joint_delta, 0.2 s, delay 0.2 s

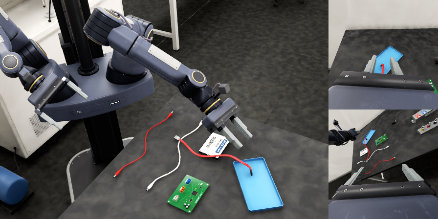R joints -12 0 -9 139 74 19 91, 381 -93 1005, 53 59 -61, 45 -80 -40, 110. L joints -38 69 -77 102 144 22 81, 629 364 931, 74 40 -54, 48 -88 0, 40. Torso joints 491. Camera 1350 -40 1745, -74 18 -64, 31 95 -8

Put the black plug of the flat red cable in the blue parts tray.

L496495500502496496500500
